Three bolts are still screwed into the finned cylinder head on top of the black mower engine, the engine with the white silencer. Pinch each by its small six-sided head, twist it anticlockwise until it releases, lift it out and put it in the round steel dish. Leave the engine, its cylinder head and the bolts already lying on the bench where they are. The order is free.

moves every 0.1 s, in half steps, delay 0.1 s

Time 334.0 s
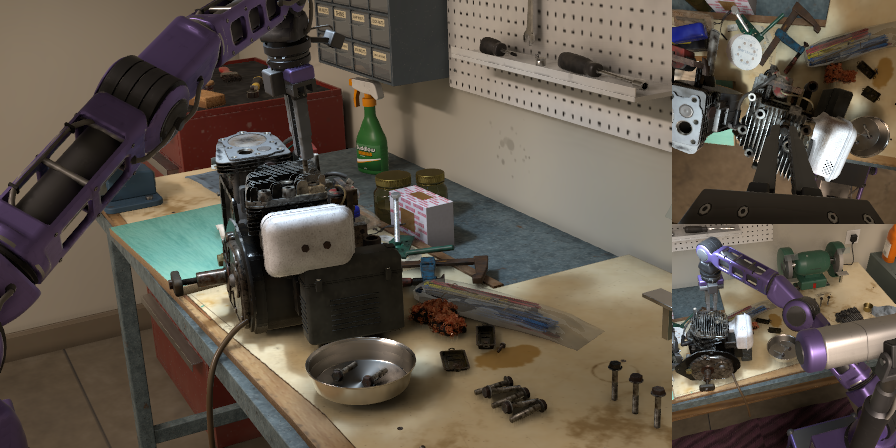C520 R481603626508599513547508412012e439564542

hold
R500488500502506498500
R500474500506512499500
R500468500508516499500
R500472500508520501500
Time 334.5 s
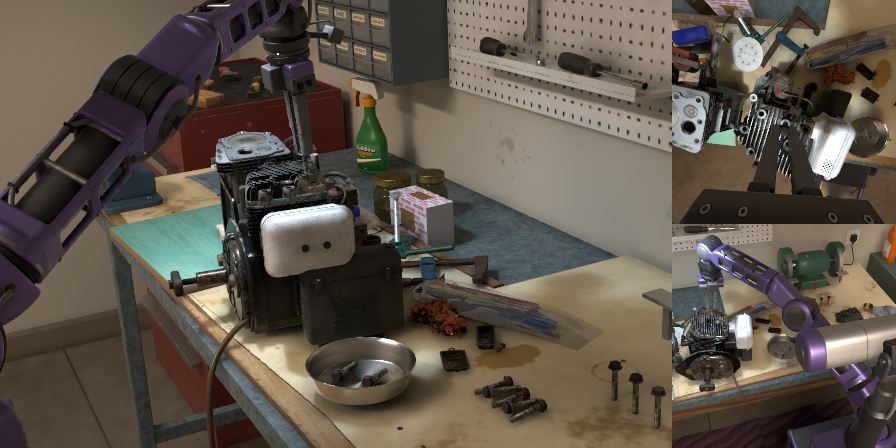C520 R481601626508599514545509411012e438563542

R500476502512530501500
R502474500516542503500
R502470498520554506500
R500470498521562508500
R501468490521566508500e492450453
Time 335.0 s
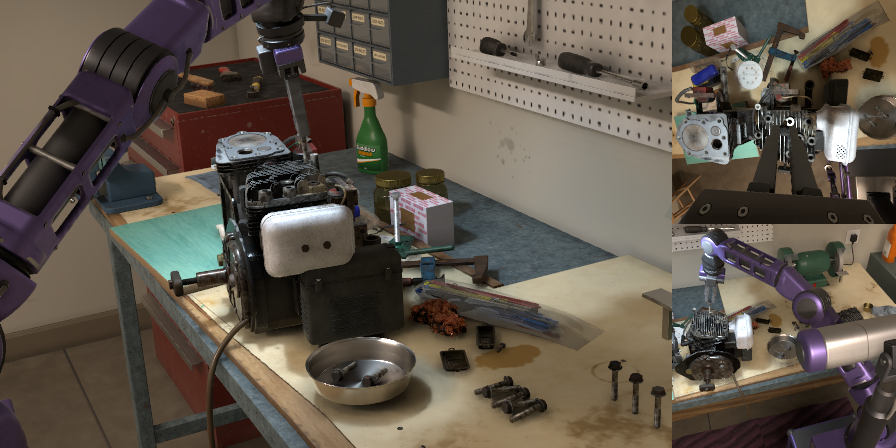C520 R481593626512597523513521403012e437553534

R504474478521566510500
R512486447517562513500
R519496415513558517500
R522504400510556519500
R523508398510556521500
